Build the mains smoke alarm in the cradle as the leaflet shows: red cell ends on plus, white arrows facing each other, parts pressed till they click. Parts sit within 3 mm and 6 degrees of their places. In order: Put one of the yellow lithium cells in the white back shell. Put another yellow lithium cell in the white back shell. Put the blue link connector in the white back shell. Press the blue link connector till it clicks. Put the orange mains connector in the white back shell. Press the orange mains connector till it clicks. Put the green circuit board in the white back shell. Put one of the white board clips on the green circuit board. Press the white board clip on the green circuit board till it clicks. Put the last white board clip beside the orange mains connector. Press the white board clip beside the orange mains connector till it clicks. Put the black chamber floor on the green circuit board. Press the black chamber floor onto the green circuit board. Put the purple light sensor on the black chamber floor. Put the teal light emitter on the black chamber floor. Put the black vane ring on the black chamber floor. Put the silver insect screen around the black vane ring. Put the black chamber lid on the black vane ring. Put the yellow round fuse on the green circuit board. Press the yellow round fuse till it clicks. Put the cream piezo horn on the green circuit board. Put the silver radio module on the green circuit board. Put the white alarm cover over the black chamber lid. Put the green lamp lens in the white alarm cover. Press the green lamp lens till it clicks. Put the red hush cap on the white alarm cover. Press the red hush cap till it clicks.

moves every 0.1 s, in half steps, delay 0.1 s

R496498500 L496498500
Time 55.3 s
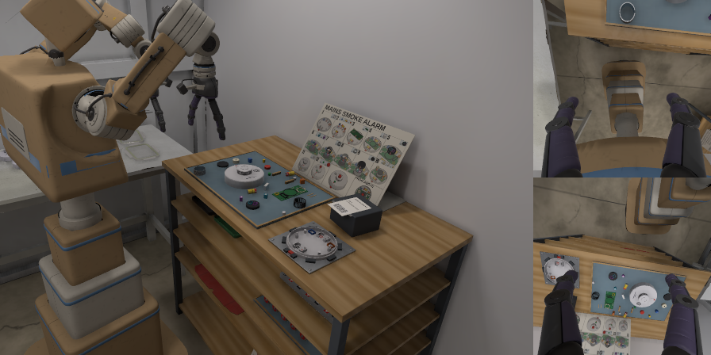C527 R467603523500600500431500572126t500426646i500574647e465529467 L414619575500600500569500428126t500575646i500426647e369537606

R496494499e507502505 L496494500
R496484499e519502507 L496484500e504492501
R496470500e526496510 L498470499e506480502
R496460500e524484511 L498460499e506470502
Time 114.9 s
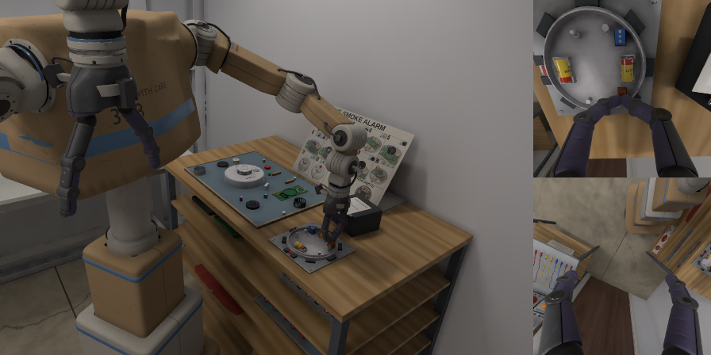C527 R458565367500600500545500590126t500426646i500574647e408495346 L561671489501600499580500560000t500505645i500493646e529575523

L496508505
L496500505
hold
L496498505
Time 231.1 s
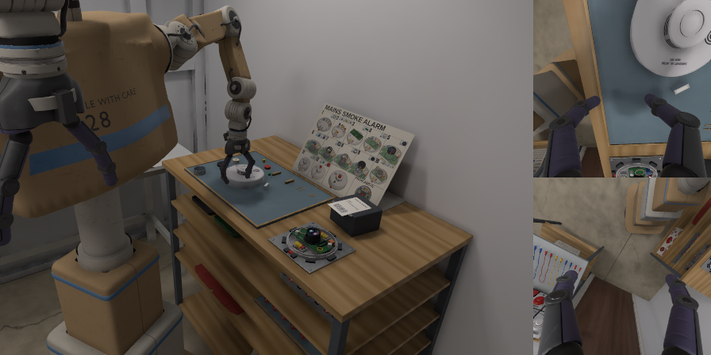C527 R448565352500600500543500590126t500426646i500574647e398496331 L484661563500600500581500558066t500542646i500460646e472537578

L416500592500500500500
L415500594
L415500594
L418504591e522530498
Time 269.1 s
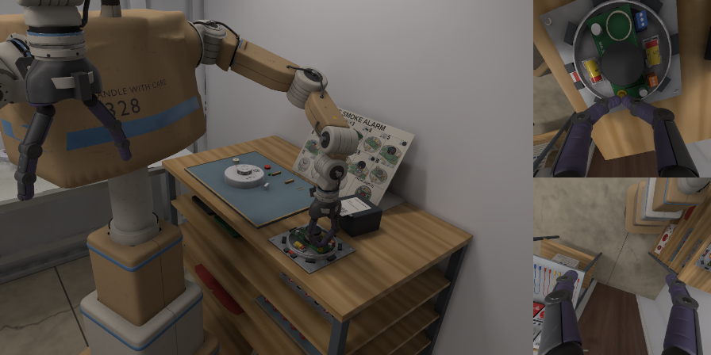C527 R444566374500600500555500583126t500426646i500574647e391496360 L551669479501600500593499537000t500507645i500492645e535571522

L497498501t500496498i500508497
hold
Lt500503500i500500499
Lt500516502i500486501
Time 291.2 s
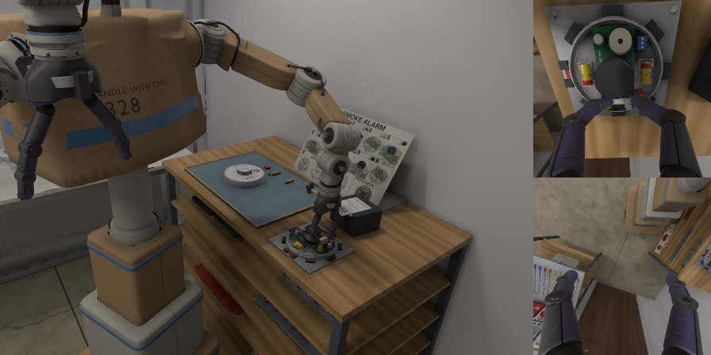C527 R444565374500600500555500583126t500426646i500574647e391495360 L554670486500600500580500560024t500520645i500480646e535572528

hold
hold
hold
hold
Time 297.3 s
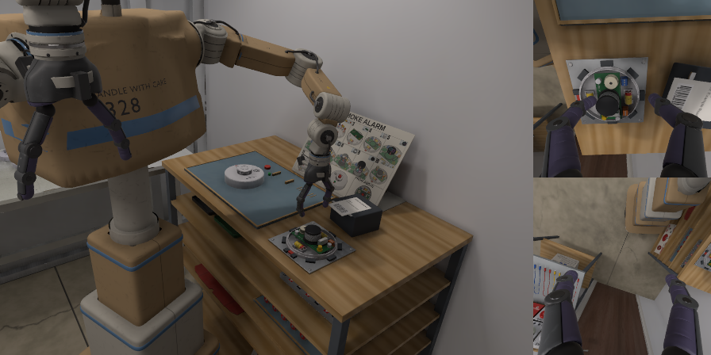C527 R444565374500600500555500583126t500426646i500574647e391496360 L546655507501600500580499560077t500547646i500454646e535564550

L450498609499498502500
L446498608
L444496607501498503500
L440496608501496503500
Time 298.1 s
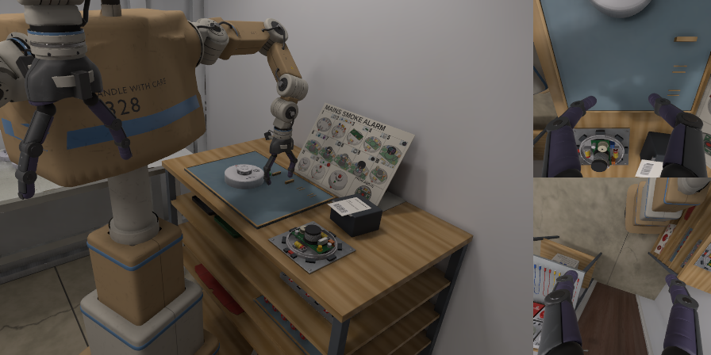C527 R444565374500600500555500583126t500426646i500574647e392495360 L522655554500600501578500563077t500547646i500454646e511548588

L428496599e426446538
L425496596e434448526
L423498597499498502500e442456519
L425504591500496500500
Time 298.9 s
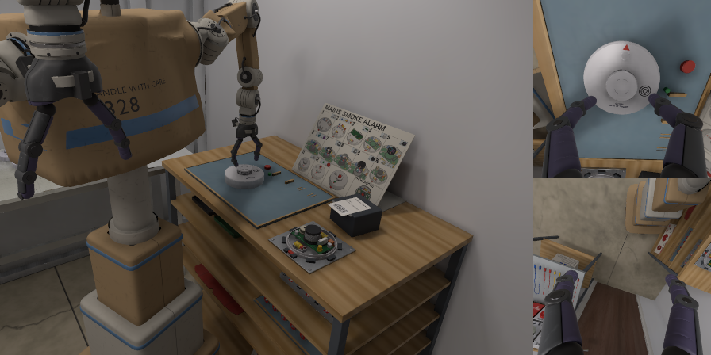C527 R444565374500600500556500583126t500426646i500574647e392495360 L494660591500600500576500565077t500547646i500454646e489534598

hold
hold
hold
hold
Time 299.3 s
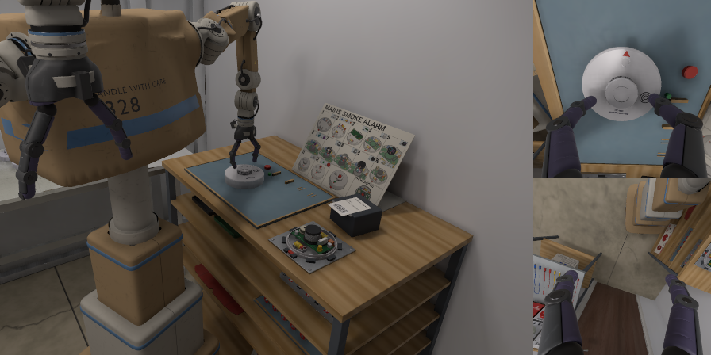C527 R444565374500600500555500583126t500426646i500574647e392496360 L493660591500600500576500565077t500547646i500454646e490534598

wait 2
L497498497
L497498497500498500500
hold
L498498499500500500500
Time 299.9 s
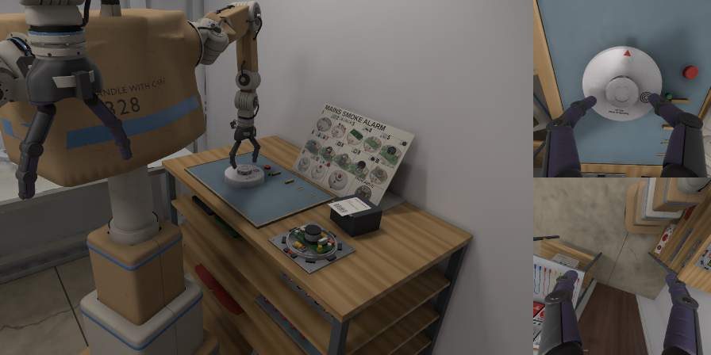C527 R444565374500600500555500583126t500426646i500574647e392495360 L493661591500600500575500566077t500547646i500454646e490534598

hold
L497504501t500495500i500505500
L497518501e524518494
L497526501i500505500e536524490
L496524500t500496500i500505500e531524491
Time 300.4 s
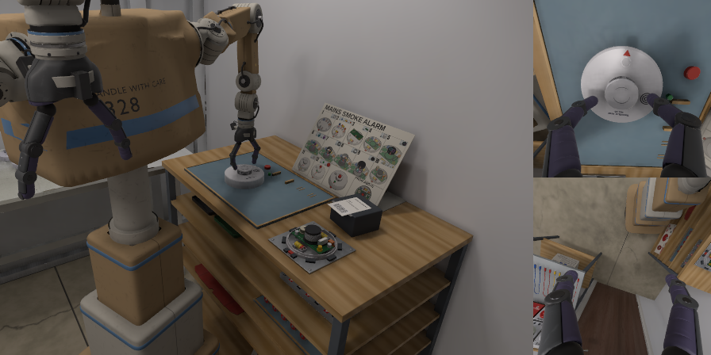C527 R444565374500600500556500583126t500426646i500574647e392495360 L493664591500600500575500566069t500543646i500458646e494538597

L496516499t500496500i500505500e523520491
Lt500495500i500505500
Lt500495500i500505500
L497496501t500495500i500505500
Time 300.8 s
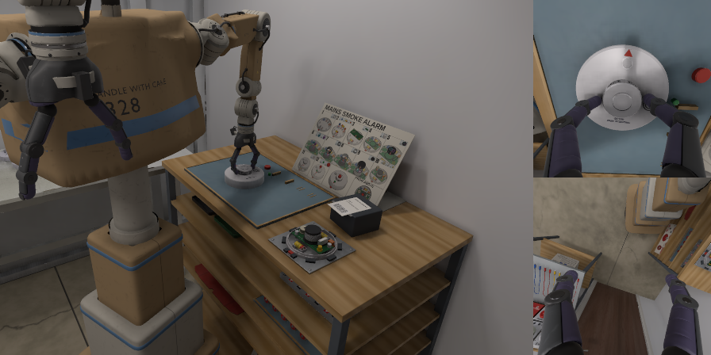C527 R444565374500600500556500583126t500426646i500574647e392496360 L493667591500600500575500566060t500539646i500462646e497541596

Lt500495500i500505500
Lt500499500i500501500
Lt500488497i500517496
Lt500477493i500534489
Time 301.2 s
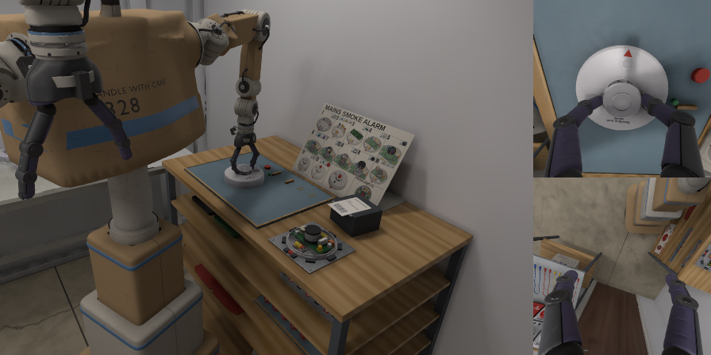C527 R444565374500600500555500583126t500426646i500574647e392496360 L493667591500600500575500566051t500534646i500466646e497540596

Lt500469489i500544481
L496484499
L496458499t500469489i500545481e481462504
L506444489500494500500e478448502
L523448474500482500500
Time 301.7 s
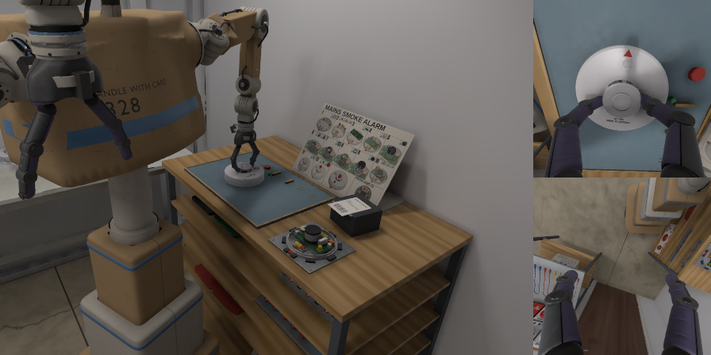C527 R444565374500600500555500583126t500426646i500574647e392496360 L493661591500600500575500566049t500533646i500467646e494534597

L544460451498468499500
L564470428500458500500
L574478412500454500500
L576482407500452500500
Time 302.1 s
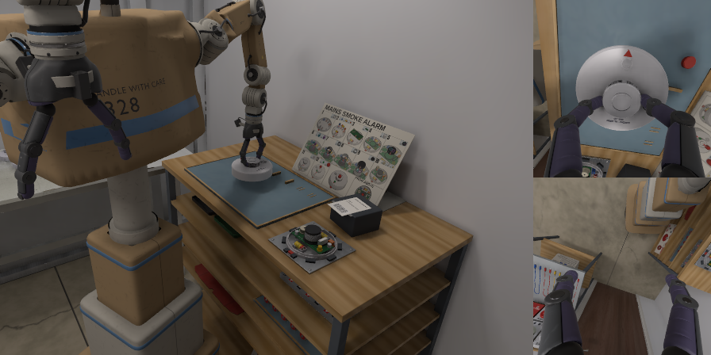C527 R444565374500600500556500583126t500426646i500574647e392496360 L505654579500600500556500583049t500533646i500467646e495532596

L573484404500450500500
L569486402500450500500
L565486401500450500500
L562486399500450500500
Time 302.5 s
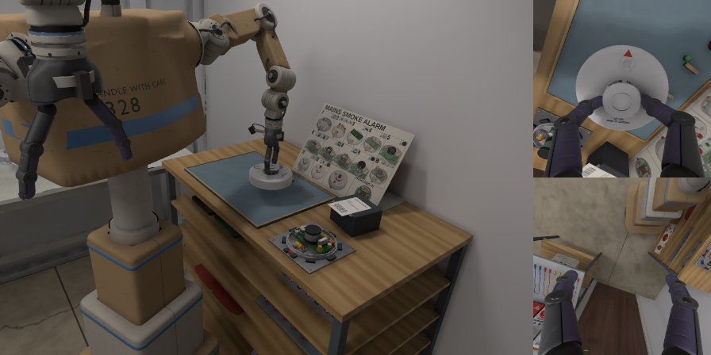C527 R444565374500600500555500583126t500426646i500574647e392496360 L521651558500600500523500597049t500533646i500467646e506543591

L557486395501450498500
L554486392501450498500
L547486392502450501500e574552417
L544486390502450501500e571540407
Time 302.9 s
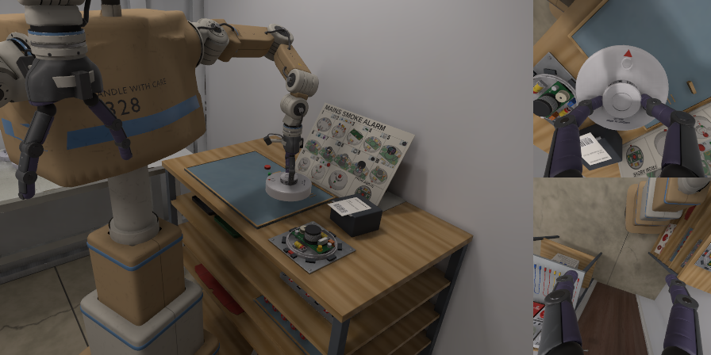C527 R444565374500600500555500583126t500426646i500574647e392495360 L534649535500600499485501599049t500533646i500467646e521556578

L539486386501450498500e567524397
L531488385500452500500e562502393
L528490387500452500500e555484388
L524498385501450498500e546480378
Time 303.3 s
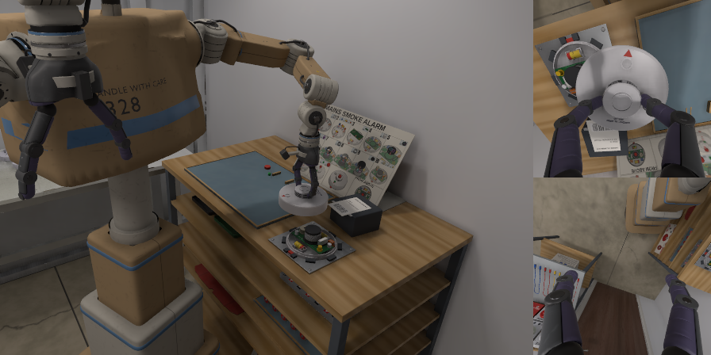C527 R444565374500600500555500583126t500426646i500574647e391496360 L543647511499600500451499587049t500533646i500467646e535557555

L519516400501458498500e530488392
L508538433499470497500e513512421
L503552465499482497500
L497554490498492499500
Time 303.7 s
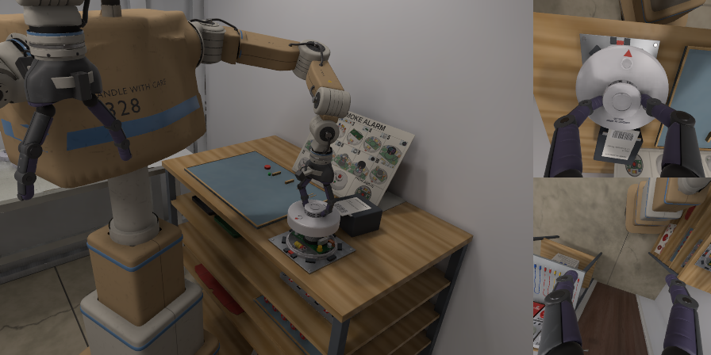C527 R444565374500600500555500583126t500426646i500574647e391495360 L546651493500600501430499571049t500533646i500467646e539557539

L497540501
L497518503
hold
hold
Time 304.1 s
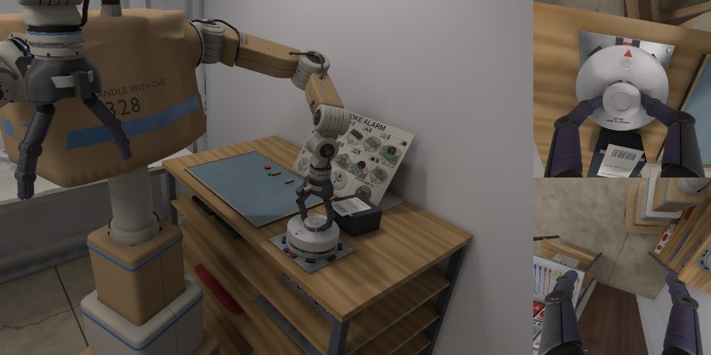C527 R444565374500600500555500583126t500426646i500574647e391495360 L547660492500600501427500569049t500533646i500467646e538562536

hold
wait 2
L499496504
hold
hold
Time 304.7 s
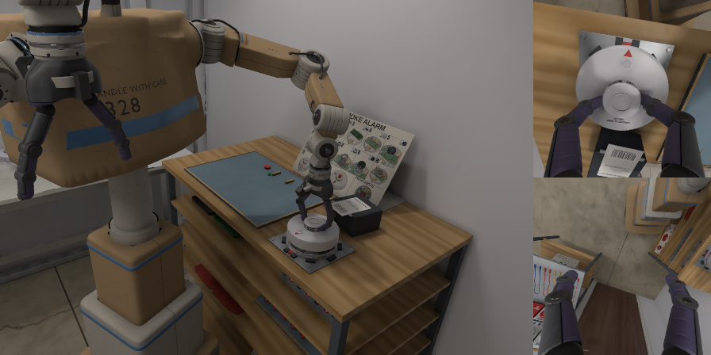C527 R444565374500600500555500583126t500426646i500574647e391495360 L547660492500600500427500569049t500533646i500467646e538562537

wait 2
L498500499
L498504499
L496506499
L497508501
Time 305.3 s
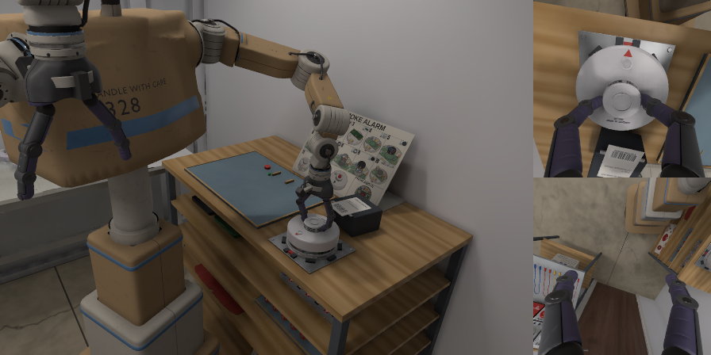C527 R444565374500600500555500583126t500426646i500574647e391495360 L547661492500600500427500569049t500533646i500467646e538562536

L497508501
L497508501
L497508501
L497508501
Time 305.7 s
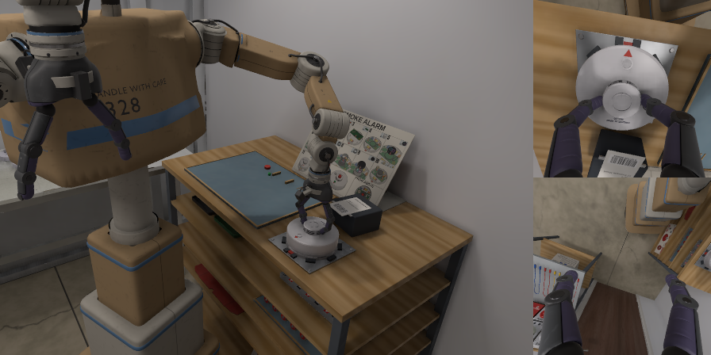C527 R444565374500600500555500583126t500426646i500574647e391495360 L546663492500600500427500569049t500533646i500467646e538564536

L499508502
L499508502
L497508501
L497496501
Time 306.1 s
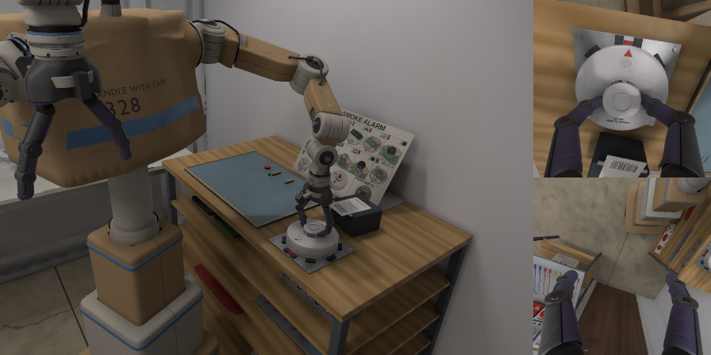C527 R444565374500600500555500583126t500426646i500574647e391495360 L547665492500600500427500569049t500533646i500467646e537565535

hold
hold
hold
hold
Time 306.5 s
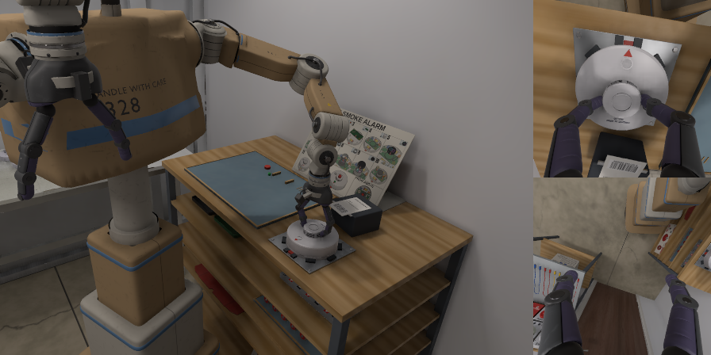C527 R444565374500600500555500583126t500426646i500574647e391495360 L547665492500600500428500569049t500533645i500467646e537565535

hold
L497500501
hold
L497504501
L497510501
L497514501
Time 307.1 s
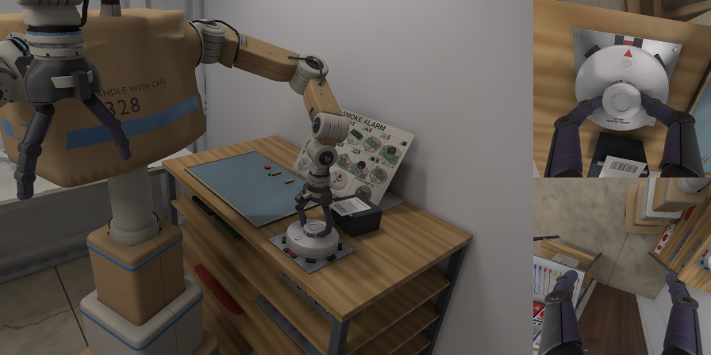C527 R444565374500600500555500583126t500426646i500574647e391495360 L547665492500600500427500569049t500533645i500467646e537565535

L497516501
L497516501
hold
L497504501
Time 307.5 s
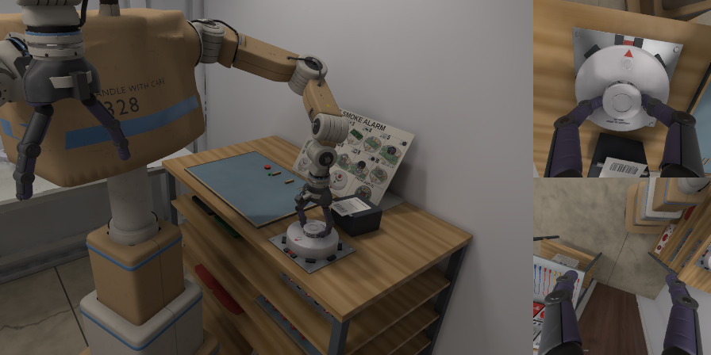C527 R444565374500600500555500583126t500426646i500574647e392495360 L547666492500600500427500569049t500533645i500468645e537566535

L497496501
L497496501
hold
hold
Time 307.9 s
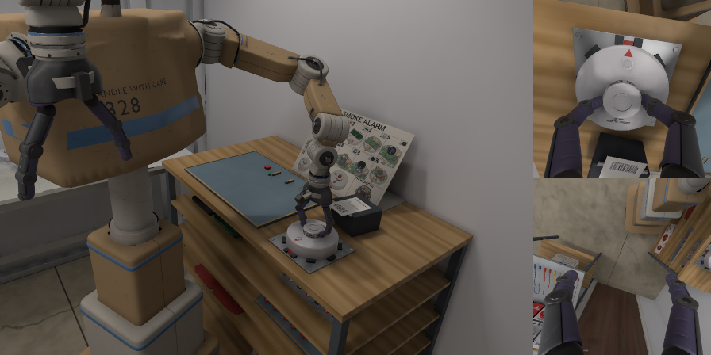C527 R444565374500600500555500583126t500426646i500574647e391495360 L547666492500600500427500569049t500533645i500468646e537565535

hold
Lt500476493i500535488
Lt500492499i500513498
Lt500501500i500499500
Lt500503500i500497500
Lt500504500i500496500
Lt500505500i500495500
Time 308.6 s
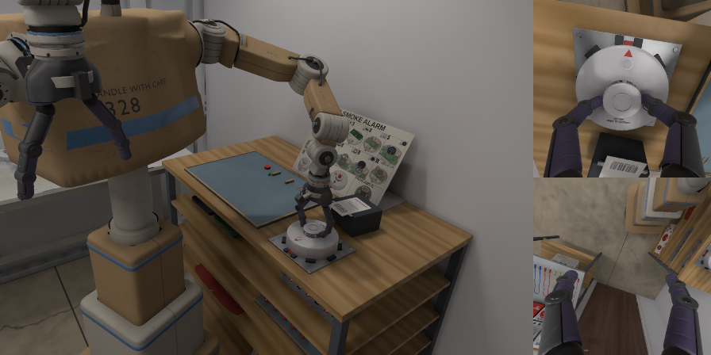C527 R444565374500600500555500583126t500426646i500574647e391495360 L547665492500600500427500569055t500536646i500464646e537565535

hold
Lt500502500i500498500
L497492501
L497468501
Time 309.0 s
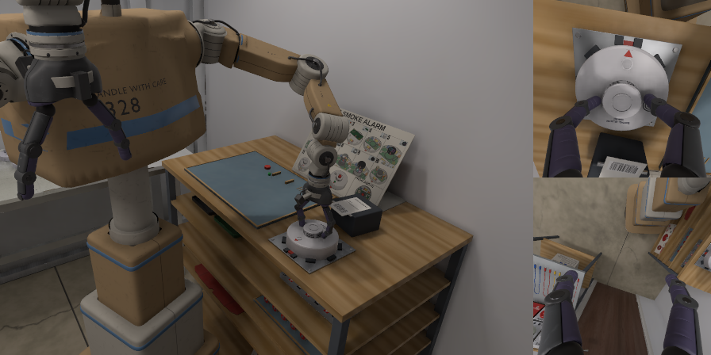C527 R444565374500600500555500583126t500426646i500574647e391495360 L547666492500600500427500569063t500540646i500461646e537565535

L497448501
L499462502
hold
L497496501
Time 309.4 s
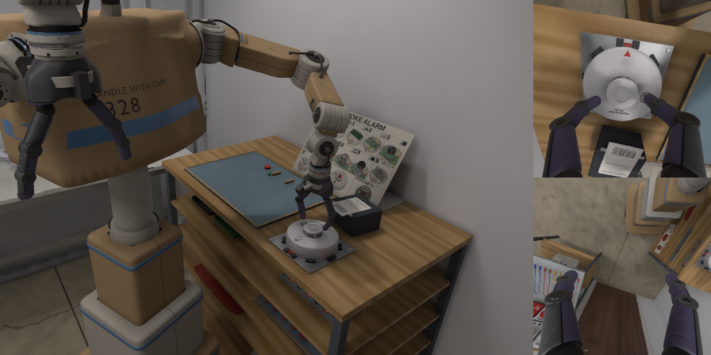C527 R444565374500600500555500583126t500426646i500574647e391495360 L547658492500600500427500569063t500540646i500461646e538562537

hold
hold
L492486527500504500500t500494500i500506500
L485478556500510500500t500488500i500512500
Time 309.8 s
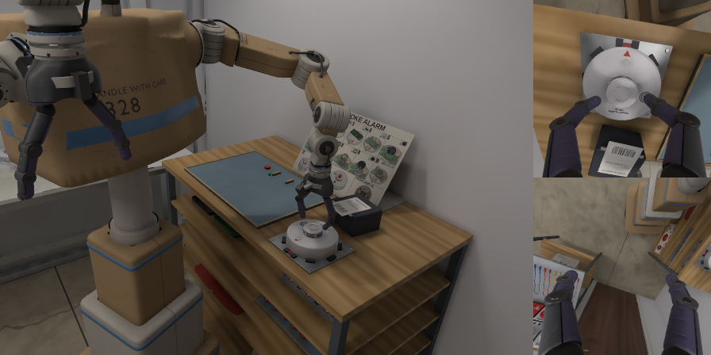C527 R444565374500600500555500583126t500426646i500574647e391495360 L546657494500600500428500570061t500539646i500462646e538561539

L477482588500516500500t500488500i500512500
L472494609500518500500i500507500
L468502618499518502500t500491498i500514497
L467506620499520502500t500496500i500504500
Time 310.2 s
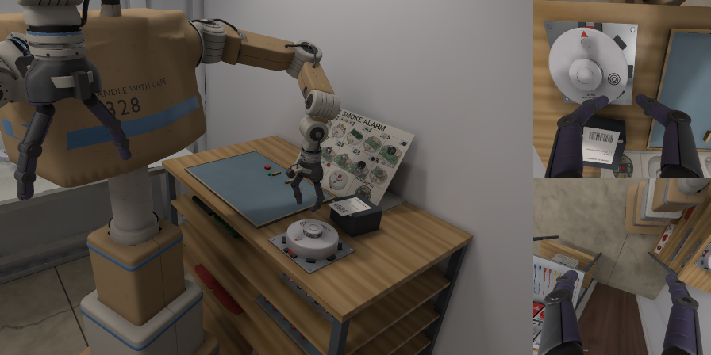C527 R444565374500600500555500583126t500426646i500574647e391495360 L541656512501600500436500577038t500527646i500473646e535559554

L468508618500520500500t500490497i500515496
L466508618502520501500t500477491i500530486
L468508618502520501500t500503502i500496502
L468508618500520500500t500511504
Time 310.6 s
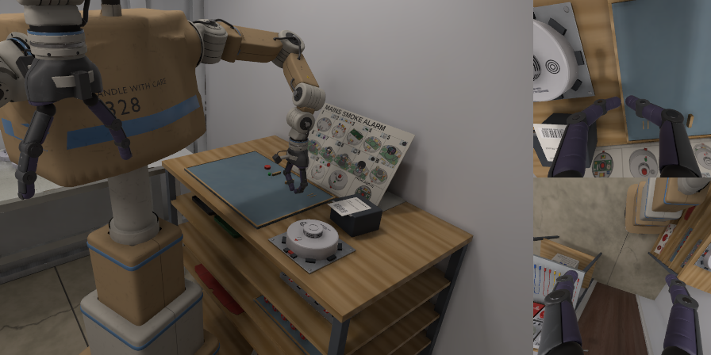C527 R444565374500600500556500583126t500426646i500574647e391495360 L535658537500600500448500586000t500509640i500496639e523555576

L466508618500518500500
L467506616500518500500
L469506615500520500500
Re500500500 L469508616500520500500e442474536
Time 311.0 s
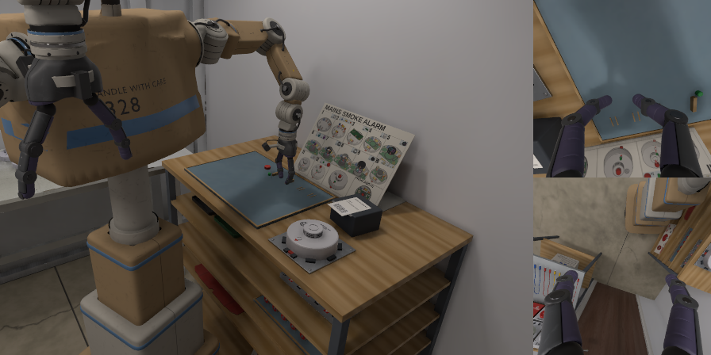C527 R444565374500600500555500583126t500426646i500574647e392495360 L527660566500600500463500593031t500524646i500477647e506546592

L468508618500520500500
L467510616498520499500
L467514616500520500500
L471518605500518500500
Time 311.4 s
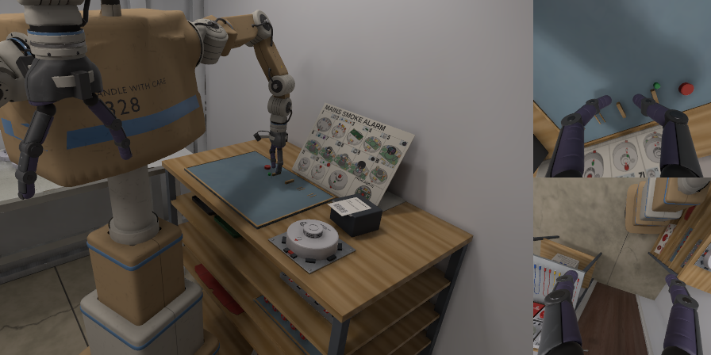C527 R444565374500600500555500583126t500426646i500574647e392495360 L521663589500600500475500597031t500524646i500477647e498543596

L479526578501514498500
L487530546501508498500
L494520517
L495504502
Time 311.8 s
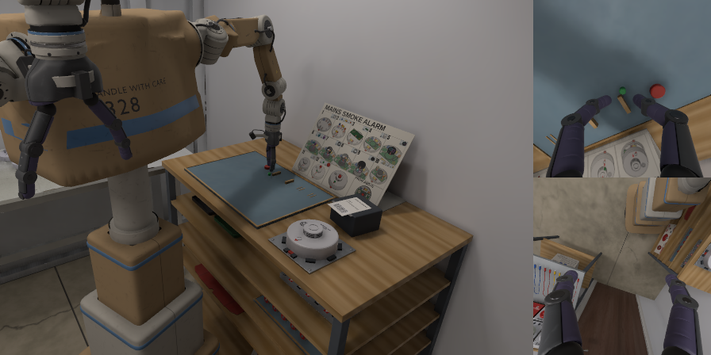C527 R444565374500600500555500583126t500426646i500574647e392495360 L518669603500600500484500599031t500524646i500477647e500545595

hold
L496496499
L498498499500502500500
hold
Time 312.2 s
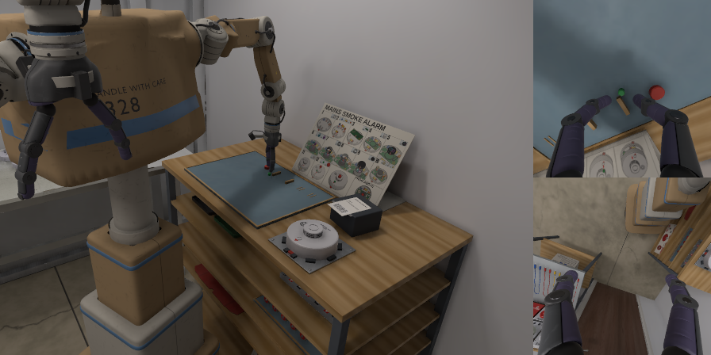C527 R444565374500600500555500583126t500426646i500574647e392495360 L518669603500600500484500599031t500524646i500477647e501545595

L498504499t500496500i500505500
L498518499
L499526497t500496500i500505500
L497524497t500496500i500505500
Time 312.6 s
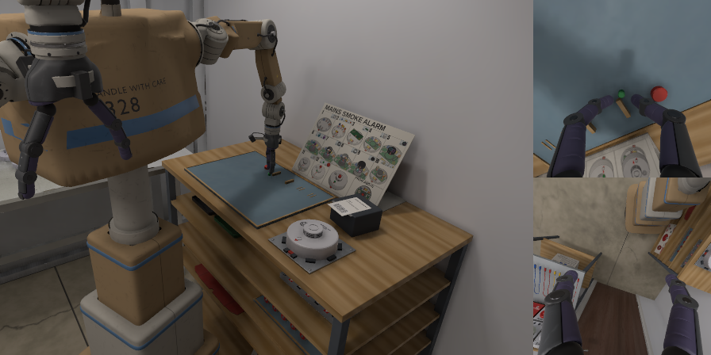C527 R444565374500600500555500583126t500426646i500574647e392495360 L518672603500600500485500599024t500521646i500480647e503547594

L496514499t500496500i500505500
Lt500496500i500505500
Lt500496500i500505500
L497500501t500496500i500505500
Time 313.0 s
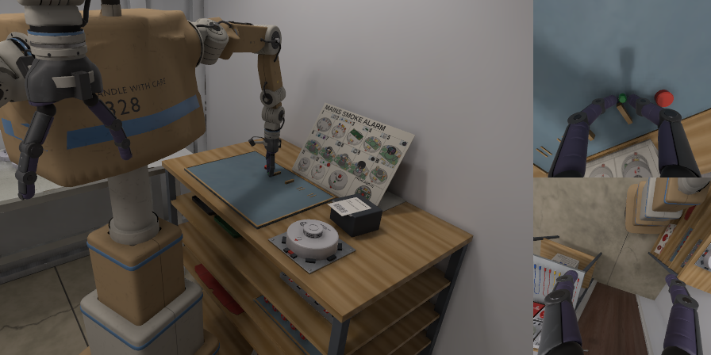C527 R444565374500600500555500583126t500426646i500574647e392495360 L518675603500600500485500599014t500516646i500486647e506550591

Lt500496500i500505500
Lt500499500i500502499
Lt500497498i500507497
L497500501t500494497i500511495
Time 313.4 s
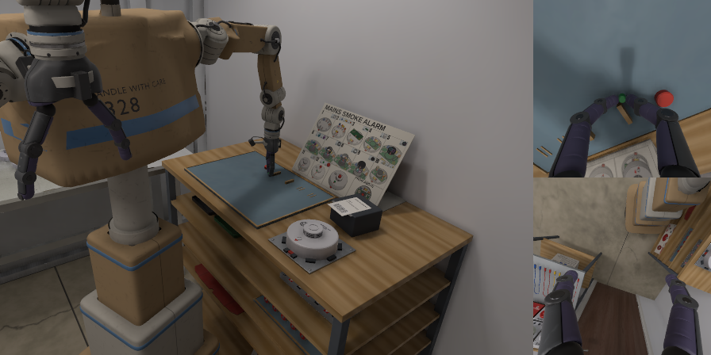C527 R444565374500600500555500583126t500426646i500574647e392495360 L518675603500600500485500599009t500513646i500488646e506551591

Lt500493497i500513495
L496484499
L496458499
Re500500500 L499444487t500493497e466454521
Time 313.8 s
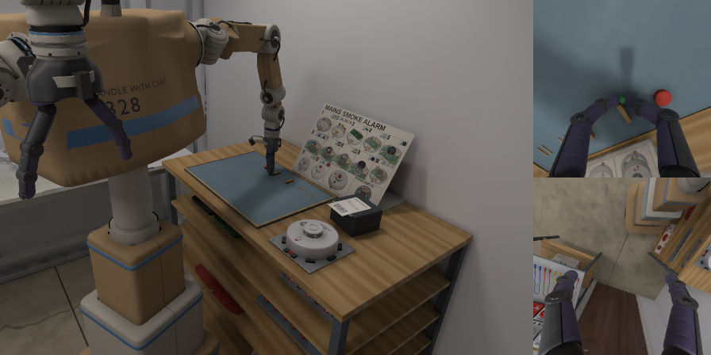C527 R444565374500600500555500583126t500426646i500574647e392495360 L517673603500600500484500599007t500513645i500489646e505550592

L503448463
L508460433502498501500
L516470401
L516478384
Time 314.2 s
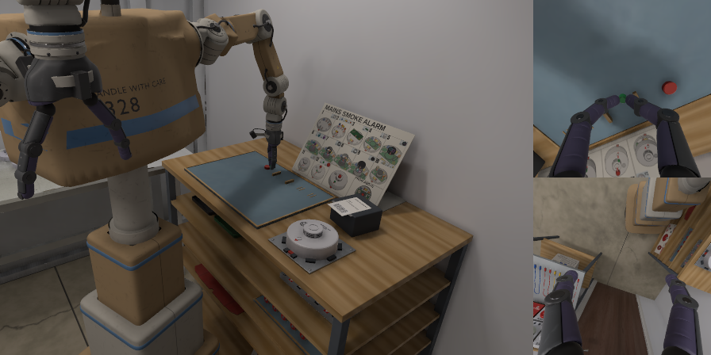C527 R444565374500600500556500583126t500426646i500574647e392495360 L520663589500600501483499599007t500513645i500489646e499541595

L516484380
L516488378
L516488380
L516488380500498500500
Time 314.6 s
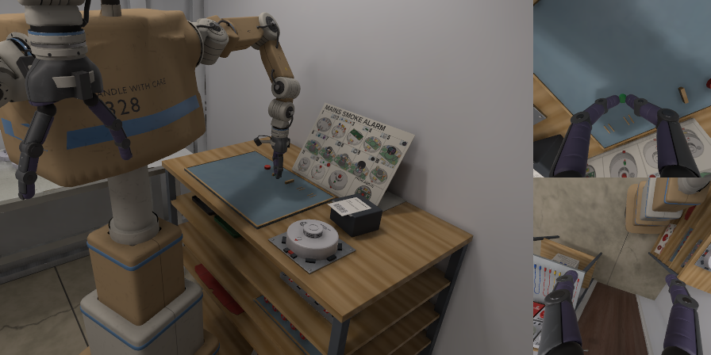C527 R444565374500600500555500583126t500426646i500574647e392495360 L523661566500600501483499599007t500513645i500489646e504544593

L515488382
L516486378
L515488382
L514488377500498500500
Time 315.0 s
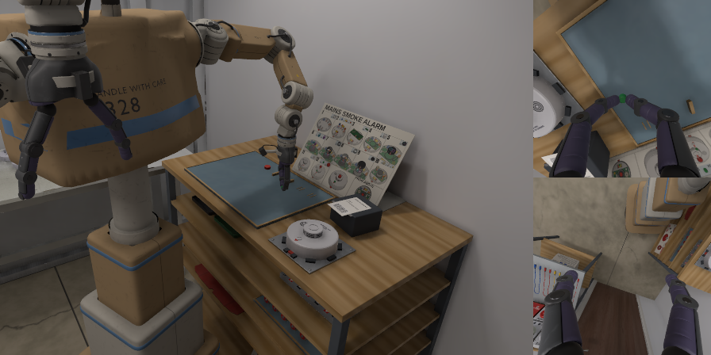C527 R444565374500600500555500583126t500426646i500574647e392495360 L528659540500600501482499598007t500513645i500489646e516553583

L514488377e568532400
L516486378e565516390
L517486380
L516490378500498500500
